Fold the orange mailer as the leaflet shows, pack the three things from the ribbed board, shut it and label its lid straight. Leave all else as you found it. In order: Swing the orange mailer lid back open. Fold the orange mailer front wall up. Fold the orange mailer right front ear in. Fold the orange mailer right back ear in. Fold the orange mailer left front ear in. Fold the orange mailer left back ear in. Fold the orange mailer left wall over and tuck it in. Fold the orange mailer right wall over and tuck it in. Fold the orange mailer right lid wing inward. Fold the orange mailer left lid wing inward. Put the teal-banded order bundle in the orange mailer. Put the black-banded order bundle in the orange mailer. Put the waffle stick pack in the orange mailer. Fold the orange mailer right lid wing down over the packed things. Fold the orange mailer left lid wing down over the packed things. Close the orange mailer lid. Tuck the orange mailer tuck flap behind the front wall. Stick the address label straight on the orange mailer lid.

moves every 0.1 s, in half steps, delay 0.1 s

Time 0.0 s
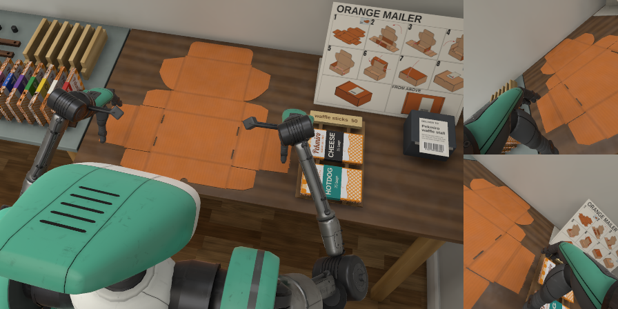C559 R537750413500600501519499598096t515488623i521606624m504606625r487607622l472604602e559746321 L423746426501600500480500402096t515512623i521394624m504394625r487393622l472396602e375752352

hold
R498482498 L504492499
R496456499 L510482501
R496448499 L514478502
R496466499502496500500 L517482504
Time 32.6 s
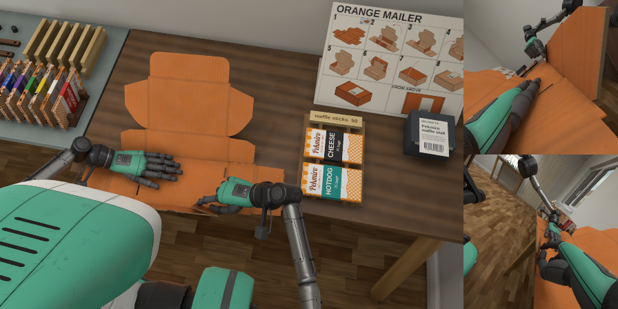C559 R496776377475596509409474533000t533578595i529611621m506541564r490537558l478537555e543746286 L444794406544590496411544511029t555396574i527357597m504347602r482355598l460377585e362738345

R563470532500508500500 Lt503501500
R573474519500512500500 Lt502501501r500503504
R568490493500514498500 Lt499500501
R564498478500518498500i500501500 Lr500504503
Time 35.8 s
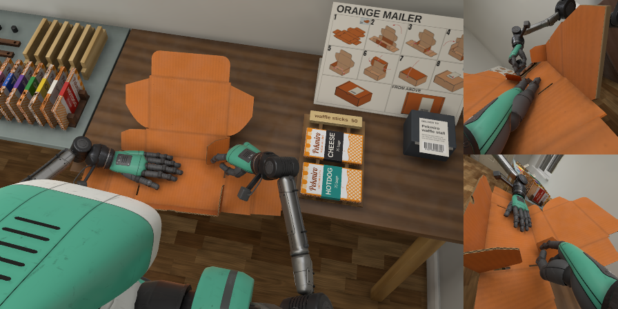C559 R501773403488598512431483571000t533578595i530612621m506541564r490537558l478537555e538746301 L444794406543590496411543511030t556396574i527356594m505346600r482354596l461377585e362738345

Ri499499500 Lt497499501i500502503r500505505l499500500
Lt495499501r500504504l499500499
Ri499499501 Lt499501501i500502504m501510511r500505505
R506500499502498500500 Lt502502501i500503504
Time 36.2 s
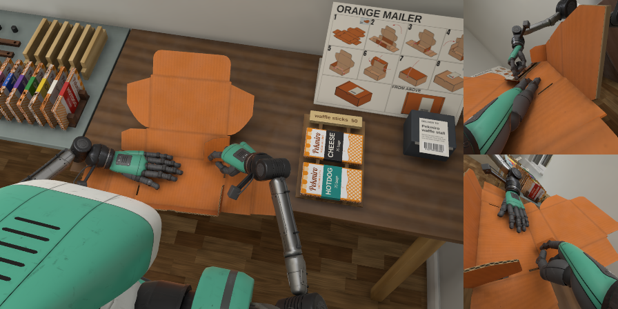C559 R500774404488598513434483574000t533578595i530610621m506541564r490537558l478537555e538747301 L444794406543590496411543511029t553395574i527356594m505346600r482354596l460377585e362738345

R526490484503488504500 Lr500505506
R553482471505480505500 Lt502501501i500503504m501511512r500505506l500500501
R583482469505488507500i499500500 Lt502501501i499503505
R597486471505500505500
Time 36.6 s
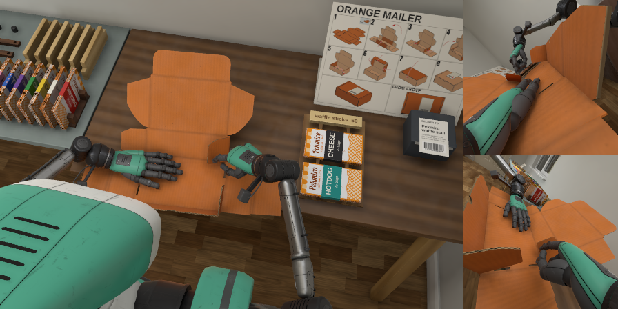C559 R507772400485598515429479567000t533578595i529610622m506541564r490537558l478537555e543744296 L444794406543590496411544511030t553396574i527356595m505346601r483354597l460376584e362738345

R578470468500506502500i500500499 L497510496t501501501r500506506
R547450462497506496500 L497498496t502501501i500504505m501510511l500500499
R523436459493506495500 L499482496t503501501i500504504l501500500
R507434459491504493500 L497466496t501500500m501509509
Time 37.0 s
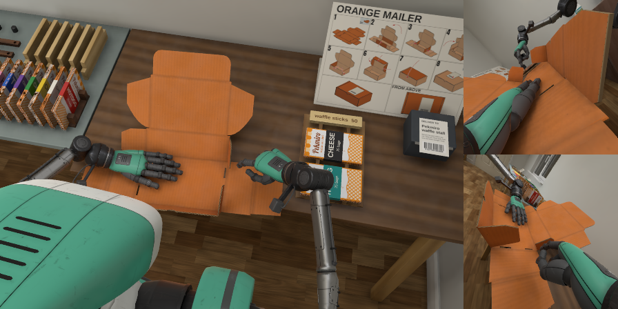C559 R521764392485598516431478569000t533578595i528609621m506541564r490537558l478537555e551740287 L444793406542591496410542511028t555397575i527358599m504348604r482357600l460377585e361737345

R490446469491506493500 L490456497499498508500t500499499i500499499m502505505r501500500
R476460483493506495500 L482448498501496508500t499499499i500497497m501501500r500496496e462470501
R459470493493508495500 L467444498501492508500i500497497m499494493r500495495e451464494
R445474499495508495500 L457440496501490508500t498499500m499493492e444460487
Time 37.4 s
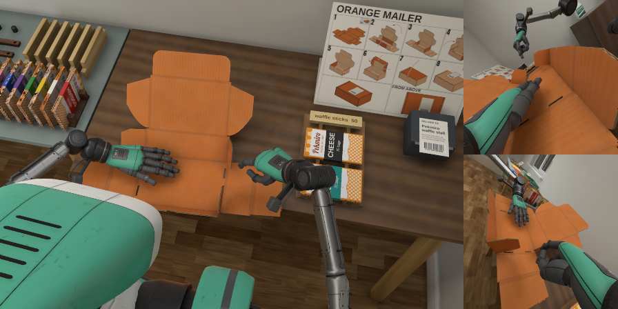C559 R518754386490599511434485573000t533578595i528610621m506541564r490537558l478537555e553737288 L441783405537593497408538509025t556396574i527358598m506355611r483357600l461377585e353731344

R438480502496506497500 L451442492499488510500t499500500m499493493
R436486506496504497500 L450444490499486510500
R439496508496502497500 L450446488499486510500t501500500
R439504510e470516534 L449450482499486510500
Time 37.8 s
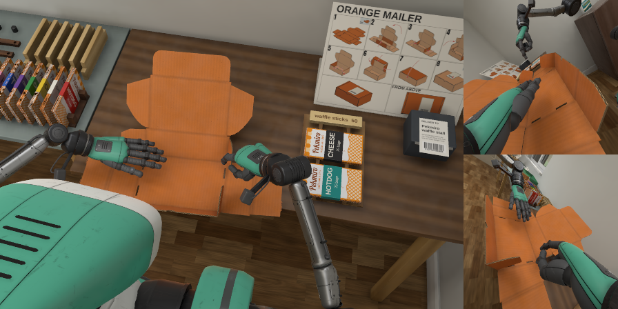C559 R506750387494599508436490577000t533578595i528610621m506541564r490537558l478537555e551738295 L430772404531595500405531500029t555396574i527356597m504347602r483355597l461377585e341722340

R437512510496500499500 L449452476500486512500
R433516513496500497500 L446454471500486512500
R431524513 L441456467498484512500
R433528513498500498500 L443458467498484512500
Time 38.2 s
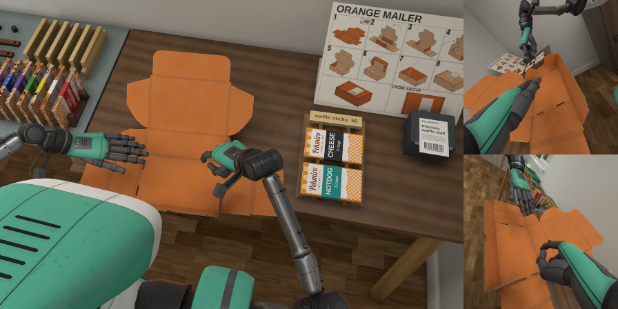C559 R493753390496600505436494577000t533578595i528610621m506541564r490537558l478537555e544742302 L419762398522597503403523490029t556396574i527356597m504347602r483355597l461377585e330708333

R457520508 L465474476497490508500
R484508504
hold
hold
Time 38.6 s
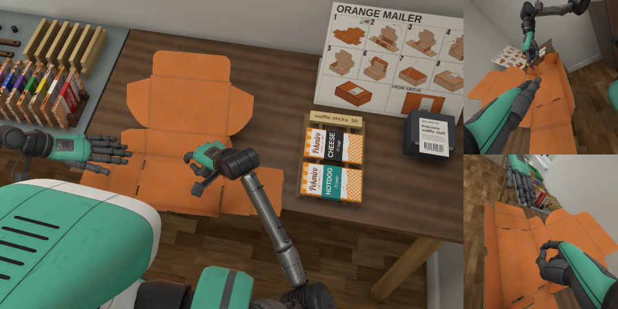C559 R485756391496600504436495577000t533578595i528610621m506541564r490537558l478537555e541743304 L412758395517598503403518483029t556396574i527356597m504347602r483355597l461377585e326701330

hold
hold
R500498498
R499498496
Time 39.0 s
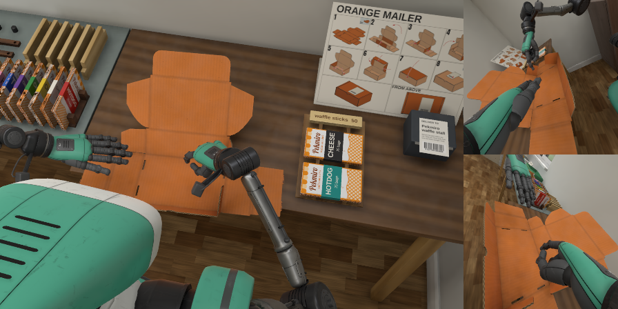C559 R485756391496600504436494577000t533578595i528610621m506541564r490537558l478537555e541743304 L412758395517598503403518483029t556396574i527356597m504347602r483355597l461377585e326701330

hold
hold
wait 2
Le501516494
Le505534489
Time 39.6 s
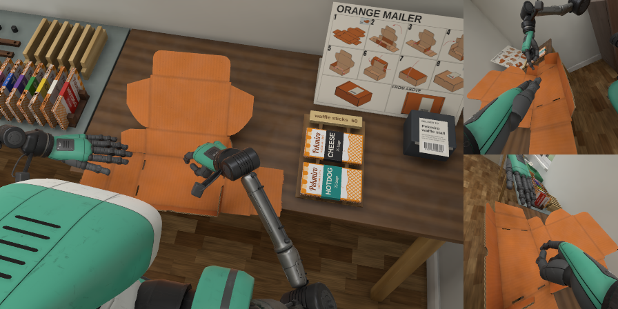C559 R485756391496600504436494577000t533578595i528610621m506541564r490537558l478537555e541743304 L412758395517598503403518484029t556396574i527356597m504347602r483355597l461377585e327702330

Le508546487
Le512552484
Le518562482
Le524570481
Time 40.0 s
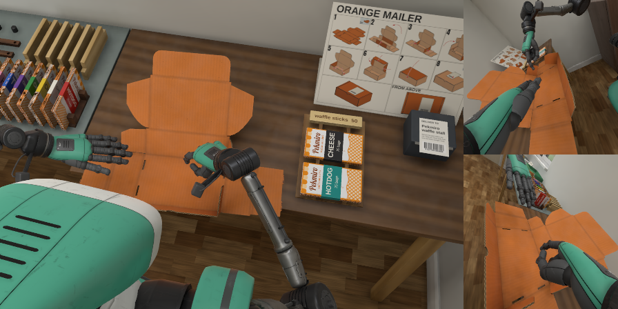C559 R485756391496600504436494577000t533578595i528610621m506541564r490537558l478537555e541743304 L413758395518598503403518484029t556396574i527356597m504347602r483355597l461377585e329713326

Le532574482
Le540578481
L500498500e548578482
R500500500 L500500500500498502500e556578485
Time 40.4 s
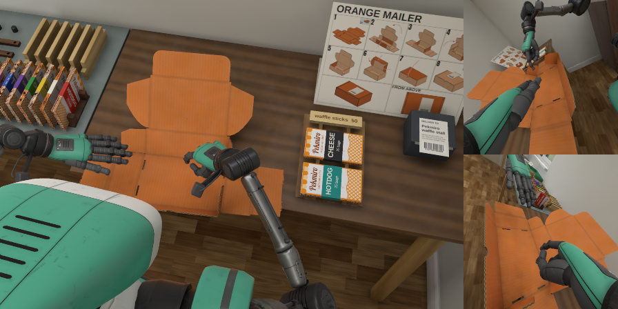C559 R485756391496600504436494577000t533578595i528610621m506541564r490537558l478537555e541743304 L413758395518598503403518484029t556396574i527356597m504347602r483355597l461377585e337729322

Le563574488
L500500500e571570491
Le574562494
L500500498498500500500e552538497
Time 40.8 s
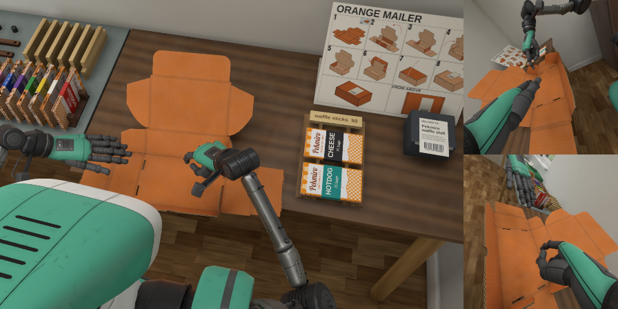C559 R485756391496600504436494577000t533578595i528610621m506541564r490537558l478537555e541743304 L412758395517598504403518483029t556396574i527356597m504347602r483355597l461377585e351743319

Le522514501
hold
hold
hold
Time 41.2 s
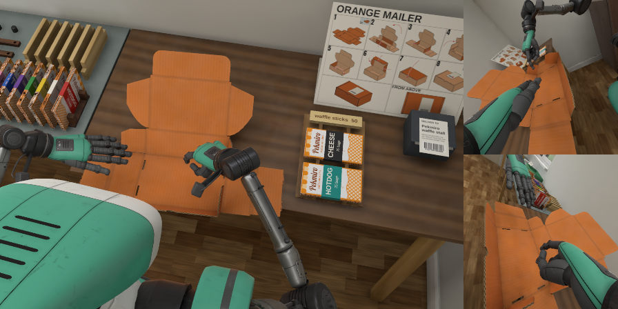C559 R485756391496600504436494577000t533578595i528610621m506541564r490537558l478537555e541743304 L412758395517598503403518483029t556396574i527356597m504347602r483355597l461377585e354745319

Lt500501501i500502502m500502502
Lt498505507i501509509m500531521r500512511l500502502
Lt495513514i502518516m500586517r503561524l503528518
Lt488519516i503522517m501606474r507600495l512570510
Lt479517512i501523514m501574443r507587451l517580474
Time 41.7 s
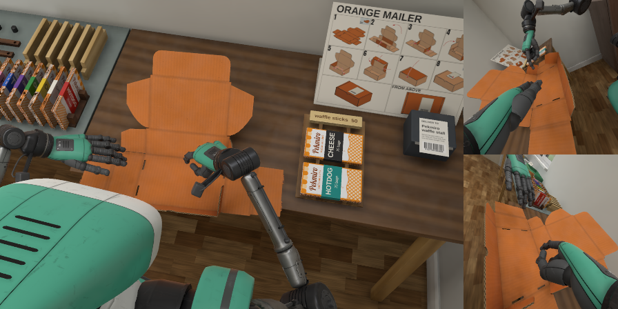C559 R485756391496600504436494577000t533578595i528610621m506541564r490537558l478537555e541743304 L412758395517598503403517483000t552405586i528370610m504412626r484397620l463395599e354745319

Lt483512506i500515508m501525448r505542440l510551453
Lt490505502i500509504r501506465l507515464
Lt498503501m500499492l503499485
Lt501503501r500499497l501499495
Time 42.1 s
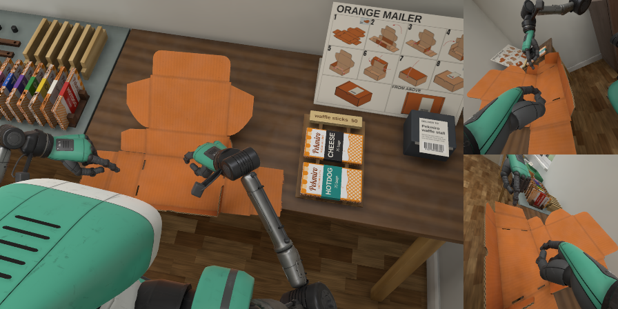C559 R485756391496600504436494577000t533578595i528610621m506541564r490537558l478537555e541743304 L412758395517598503403517483000t532419594i529389621m506460566r490463561l477464559e354745319

R490516501497498496500 L475504495502498498500t501503500
R478540505495494495500 L438514488501492496500t500502500r500500499l500500498
R469552506493494493500 L419522478501490494500
R470554504493494493500 L422526472501490494500
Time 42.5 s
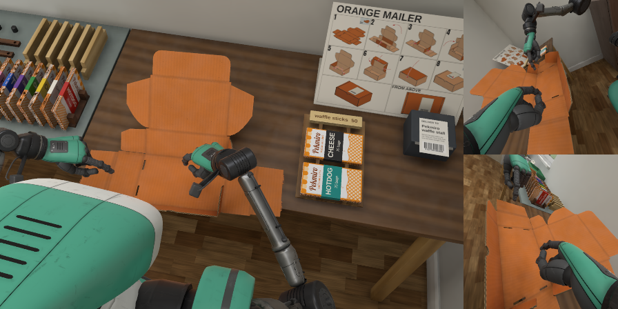C559 R483761392499600501434498575000t533578595i528610621m506541564r490537558l478537555e538744306 L405760393519598504404520480000t533422594i529390621m505460564r490462559l478463555e351745312

R476552503495496495500 L439530468501492496500
R486550502496496497500 L459534465501494496500
R492548501 L478538458
R498546500 L493544446500500498500
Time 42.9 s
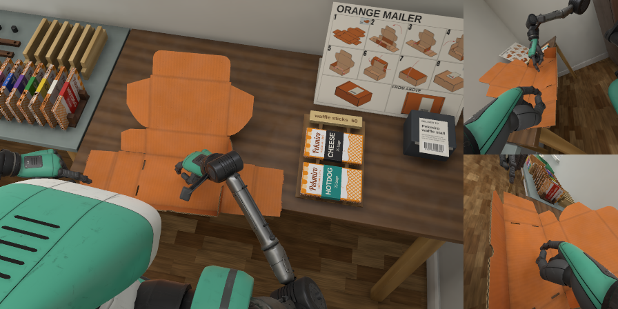C559 R478772392502600497432504573000t533578595i528610621m506541564r490537558l478537555e535746307 L393766387523597507406524475000t533422594i529390621m505460564r490462559l478463554e351745299

R500540498 L507546445500500498500
R500530500 L518548449
R500520500 L538544469500504500500e526510468
Ri500500501 L563536492500508500500
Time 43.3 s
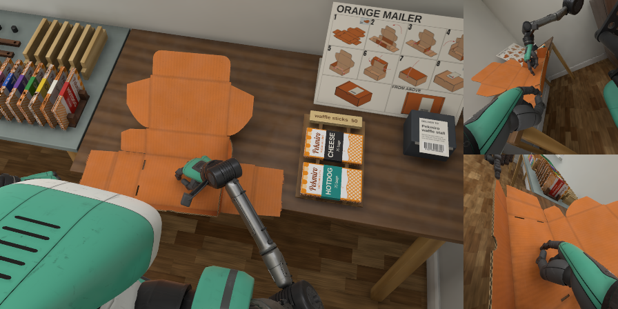C559 R478778393501600499432502573000t533578595i529610621m506541564r490537558l478537555e535747305 L395776376525597507406525475000t533422594i529390621m505460564r490462559l478463554e356746288

Ri500500501 L567512536500516498500
Ri500498501 L547486579498528498500
L534468594500528500500
R500514500i500498501 L539466582500520500500i499500500
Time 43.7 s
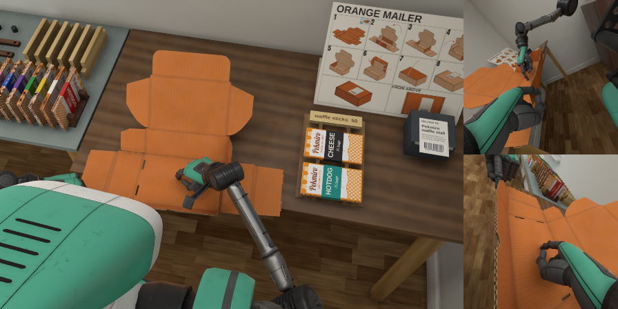C559 R478779393500600500432500573000t533578595i529611621m506541564r490537558l478537555e535747304 L407777385526597503404526490000t533422594i530391621m505460564r490462559l478463554e356749307

L562472554i499499500
L585480533e539512551
L592492508
Ri500496502 L583506485i499497499
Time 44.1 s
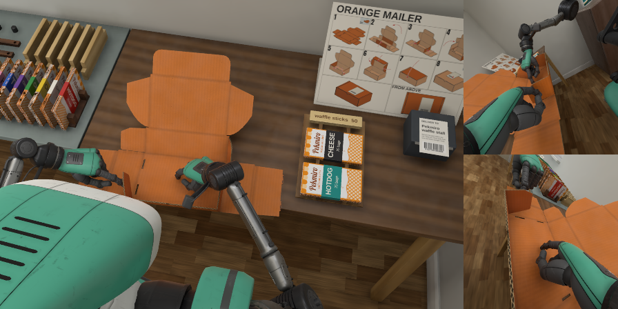C559 R478779393500600500432500573000t533578595i529612620m506541564r490537558l478537555e535747304 L421772395525597501403526496000t533422594i529392622m505460564r490462559l478463554e363750319

L562518466
Ri500495502 L545524456i500497499
Ri500496502 L526520464i501498499
Ri500494502 L510510485
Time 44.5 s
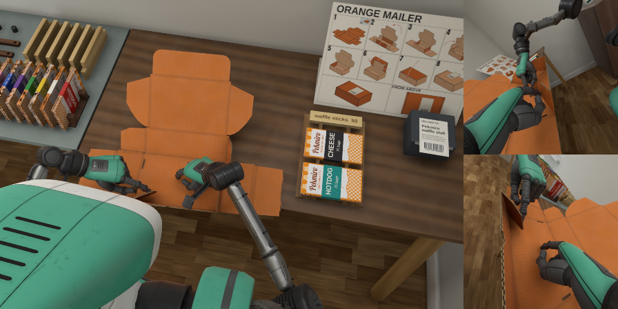C559 R478779393500600500432500573000t533578595i529612621m506541564r490537558l478537555e535747304 L433775387526597501403526495000t533422594i528389621m505460564r490462559l478463554e365753313

Ri500496502 L502504498
L500502502500502500500i501500500
Ri500495502 Li501500500
Ri500496501
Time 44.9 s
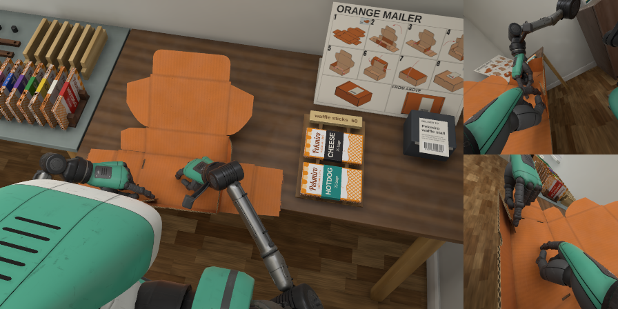C559 R478779393500600500432500573000t533578595i529612621m506541564r490537558l478537555e535747304 L434776386526597501403526496000t533422594i528389621m505460564r490462559l478463554e365753313

L498498502i501500500
Ri500495501 L481488521500496500500
Ri500493502 L457474544500492500500i501501500
L441474540500490500500
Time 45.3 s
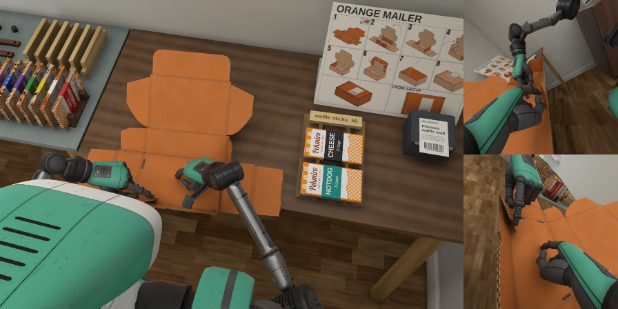C559 R478779393500600500432500573000t533578595i529612620m506541564r490537558l478537555e535747304 L431774389526597502404526494000t533422594i529389621m505460564r490462559l478463554e364752315

Ri500492503 L434486519500486500500
Ri500492503 L432496501500482500500i500500501e481496464
L431500495500480500500
Ri500492503 L434492517499474504500
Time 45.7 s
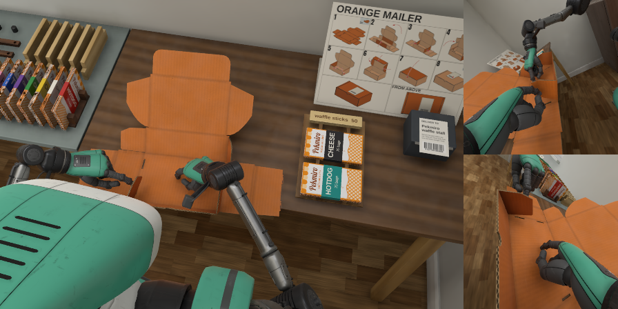C559 R478779393500600500432500573000t533578595i529612620m506541564r490537558l478537555e535747304 L418771392526596505405526484000t533422594i530389621m505460564r490462559l478463554e360750310

Ri500491503 L434482549497468508500i499501500
L449476575497466508500
Ri500490503 L471476586499470506500
L490478590501478504500
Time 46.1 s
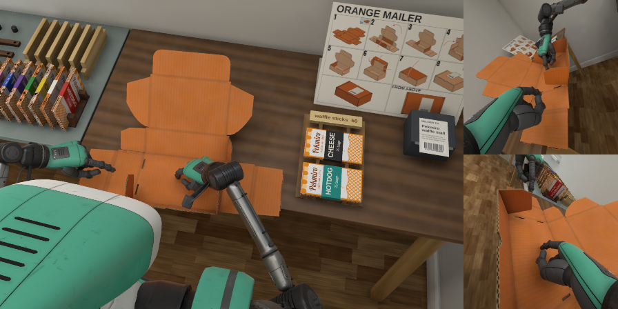C559 R478779393500600500432500574000t533578595i529611621m506541564r490537558l478537555e535747304 L406768403520598508410522463000t533422594i529391622m505460564r490462559l478463554e358749316

L500482591500484502500
Ri500490504 L507490586500488500500
L510502577500492500500
Ri499490504 L513512565
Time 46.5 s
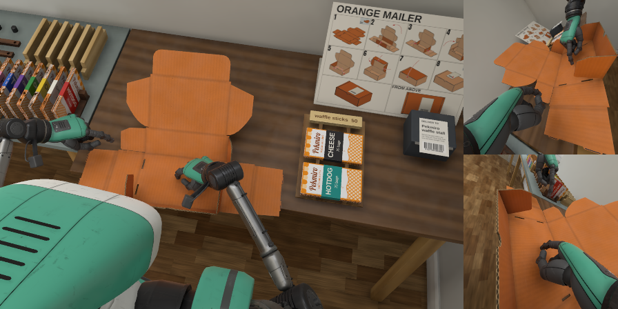C559 R478779393500600500432500574000t533578595i529611621m506541564r490537558l478537555e535747304 L406765421519598510414521453000t533422594i529390622m505460564r490462559l478463554e362746330

L515518553
L519534536
L521552519504502499500e529510506
Ri500491503 L521562509504506497500
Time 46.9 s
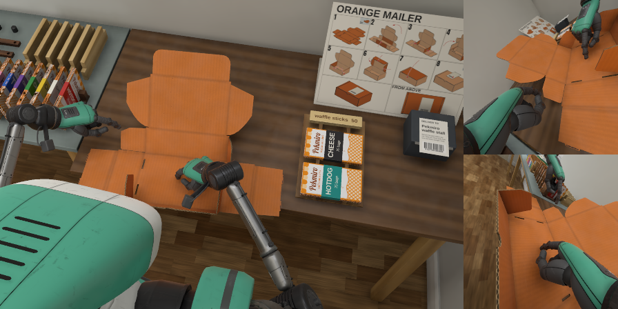C559 R478779393500600500432500574000t533578595i529611622m506541564r490537558l478537555e535747304 L409770431518598510415521452000t533422594i529390622m505460564r490462559l478463554e367745336

L521560505503508496500i501500500
L517538488501514496500i503501500
L507500463501520496500
Ri499493501 L511474444500520498500i507501500
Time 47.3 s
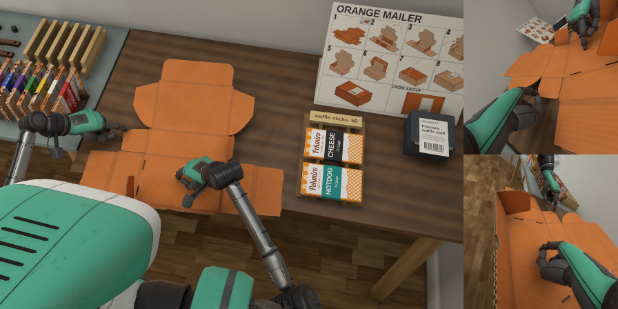C559 R477778393499600500432499573000t533578595i530605623m506541564r490537558l478537555e535747304 L411778432523597512413526457000t533422594i520391621m505460564r490462559l478463554e368747335

Ri498495501 L522470435498518500500i510500500
Ri497498500 L541476430496514503500i512501501
L560486432497512506500i514501501
Ri499503499 L576492450497506508500i510501501
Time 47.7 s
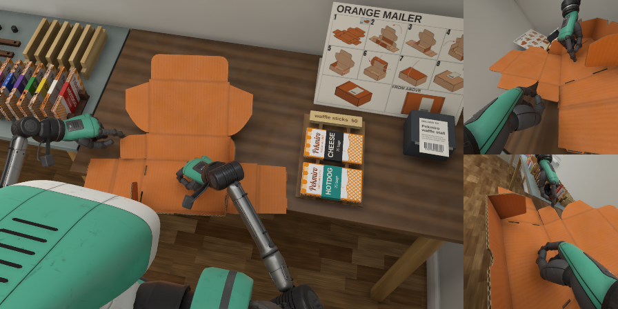C559 R477778393499600501432499573000t533578595i528598624m506541564r490537558l478537555e535747304 L416771419525596510411527464000t533422594i527391621m505460564r490462559l478463554e366749327

Ri499505499 L585494469495498509500i507500500
Ri499506499 L579504486495492509500i505498499
Ri499508499 L564510500495488509500i505498499
Ri499509498 L548516510497484506500
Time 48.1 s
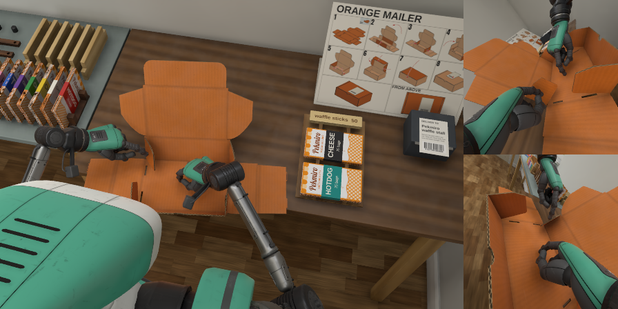C559 R478778392499600500432499573000t533578595i528600623m506541564r490537558l478537555e535747304 L431771412518598508410520461000t533422594i535393622m505460564r490462559l478463554e371751327

Ri499508498 L536518511498480502500i501497499
Ri499507498 L521516507500484500500i499497498
L509508505i498497498
Ri500503499 Li498498499
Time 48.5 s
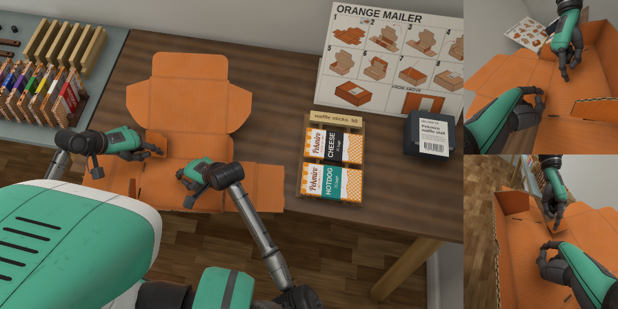C559 R478779393500600500432500573000t533578595i528613620m506541564r490537558l478537555e535747304 L438774414515598509415518450000t533422594i536390621m505460564r490462559l478463554e375753326

L500500502i497499500
Li497499500
Ri501498501 Li497500501
Li497500501
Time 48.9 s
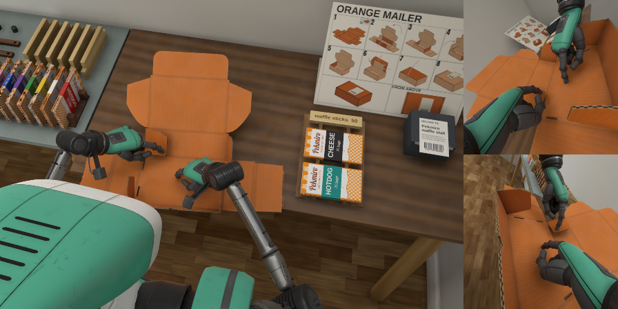C559 R478779393500600500432500573000t533578595i528615619m506541564r490537558l478537555e535747304 L438774414515598509415518450000t533422594i532389620m505460564r490462559l478463554e375753326

Ri501496502 Li496501501
Ri502495502 Li496500500
L494500501
Ri502494503 L470486500502506498500i498500500
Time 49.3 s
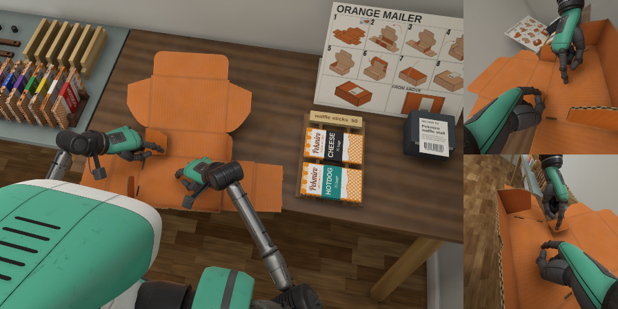C559 R478779393500600500432501573000t533578595i528615619m506541564r490537558l478537555e535747304 L438774414515598509415518450000t533422594i528389621m505460564r490462559l478463554e374753326

Ri501493503 L441472500503512494500i499501500e469492494
Ri501492503 L412474503503506492500e460492485
Ri500490504 L397486501503496492500i501501500e458494469
Ri500490504 L403496482505488491500e460500443
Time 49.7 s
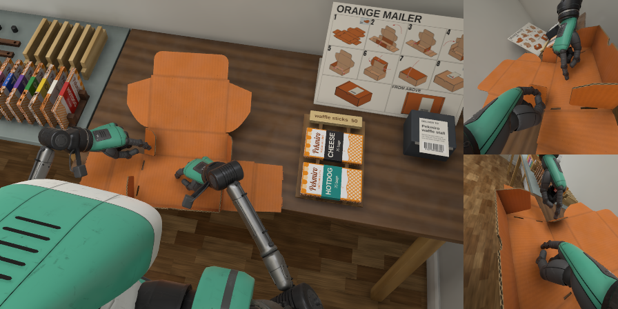C559 R478779393500600500432500574000t533578595i529614620m506541564r490537558l478537555e535747304 L424769414520597511414523454000t533422594i527390621m505460564r490462559l478463554e367751323

Ri500490504 L420502458507484489500i502500500e471504415
L439508431509482489500i501500500e484508389
Ri500490503 L453508417509480489500e498504373
L467512414507480489500e511498369
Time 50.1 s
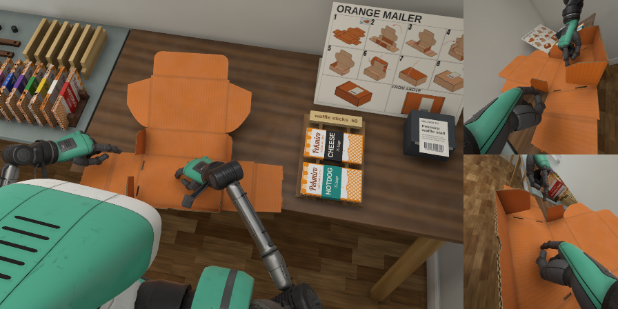C559 R478779393500600500432500574000t533578595i529613620m506541564r490537558l478537555e535747304 L409770404526595519422532446000t533422594i529390621m505460564r490462559l478463554e362752301

Ri500489504 L477514414507482491500e524488372
Ri500487504 L481520414507482491500e534480373
Ri500487504 L485522413509484491500e526464376
Ri500486504 L487528417509484491500e507446384
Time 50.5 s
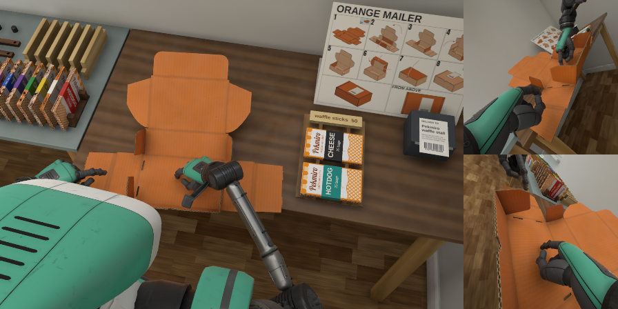C559 R478779393500600500432500574000t533578595i529612620m506541564r490537558l478537555e535747304 L404773387530591528433541438000t533422594i529390621m505460564r490462559l478463554e368748274

L490530425509484491500e495434398
Ri499486504 L494534438511486491500e500440419
L498538454513486490500e510454440
Ri499486504 L500548468515484488500e525476460
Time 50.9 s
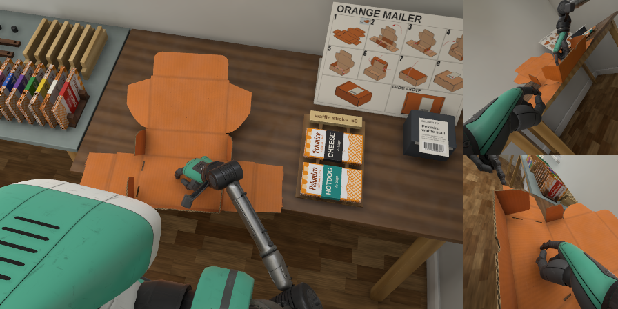C559 R477779393500600500432500574000t533578595i529611621m506541564r490537558l478537555e535747304 L402779373533586539444551435000t533422594i529390621m505460564r490462559l478463554e368736256

L503558477517486488500e541496476
L504568485519486487500e554514493
Ri499486505 L505574495519488487500e560526508
L508578513519488487500e562544530
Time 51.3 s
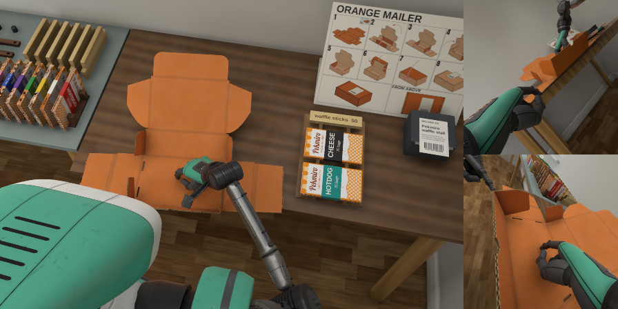C559 R477779393500600500432500574000t533578595i530610621m506541564r490537558l478537555e535747304 L402791369536577553456564436000t533422594i529390621m505460564r490462559l478463554e378737254

L510572531517490490500
Ri498487504 L509548541511494494500
Ri498488503 L508522543506496497500
L505508540
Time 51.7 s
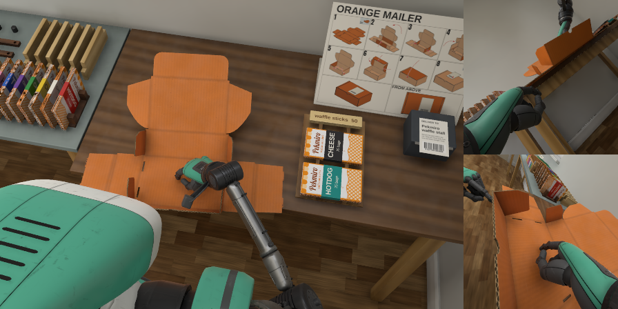C559 R477778393499600500432499573000t533578595i529609622m506541564r490537558l478537555e535747304 L404803376537568563465573441000t533422594i529390621m505460564r490462559l478463554e387746263

L504504534500498500500
L503492524
L502478514
L499462506498500502500
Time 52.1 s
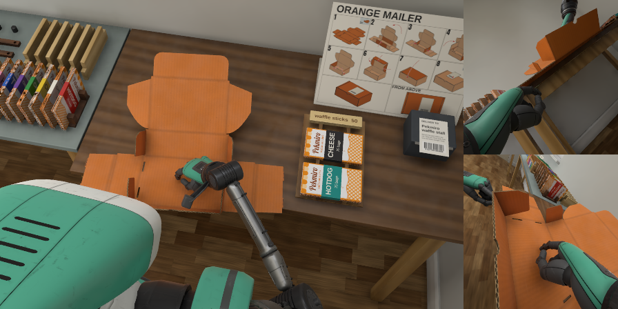C559 R477778393499600500432499573000t533578595i529609622m506541564r490537558l478537555e535747304 L405802382537568563466573441000t533422594i529390621m505460564r490462559l478463554e386748266

Ri499490503 L499448504496502503500
L493436505491510505500e425474484
L487430506487518508500e385466497
L491430509487520510500e375462512
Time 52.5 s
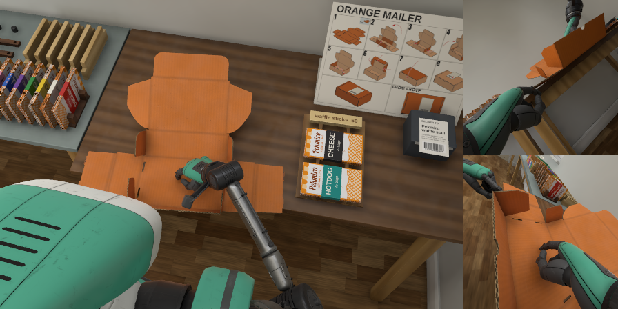C559 R478778393499600500432499573000t533578595i529609622m506541564r490537558l478537555e535747304 L404791382537572558461569439000t533422594i529391621m505460564r490462559l478463554e372743263

Ri498490503 L502434512489520508500e384460525
L514436512489520508500e392458538
Ri499491503 L520440514489518508500e398454550
L526444513487516510500i500498499e401450561
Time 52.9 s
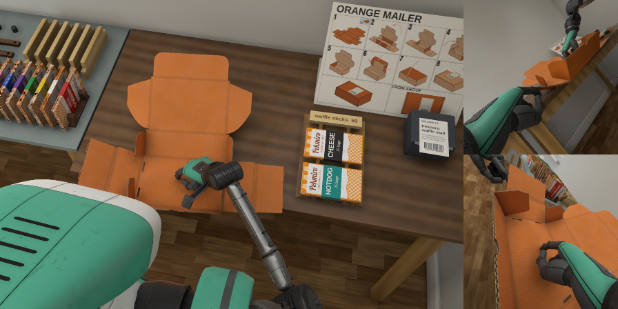C559 R477778393499600500432500573000t533578595i529609622m506541564r490537558l478537555e535747304 L405778383540579546447561441000t533422594i529391622m505460564r490462559l478463554e349734271

L532446514487516512500e411448572
Ri499491502 L538452513487518512500e427456578
L544456512487518512500e452472577
L546464510485518512500e472490576
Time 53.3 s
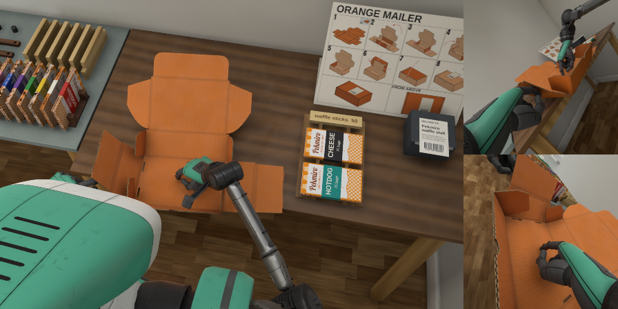C559 R477778393499600500432500573000t533578595i529609622m506541564r490537558l478537555e535747304 L411768385537586534435550443000t533422594i528391621m505460564r490462559l478463554e334725287

Ri499492503 L548470512486520514500e484500579
Ri498491503 L554476511488522516500e491502588
Ri499492503 L554480511490522513500
L533490508493516509500i501497500
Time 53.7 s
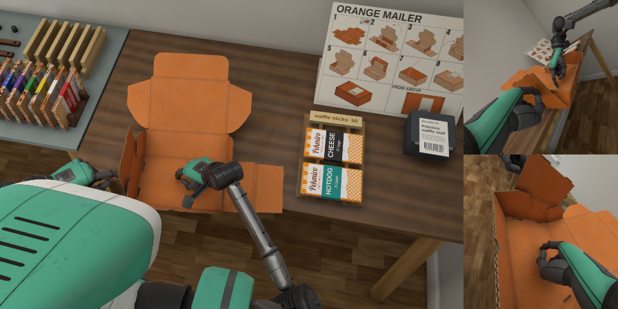C559 R477778393500600500432500573000t533578595i529609622m506541564r490537558l478537555e535747304 L421762386531593521422537450000t533422594i528391621m505460564r490462559l478463554e332725304

hold
L502500500i501497499
L502500500i502496498
L498500502
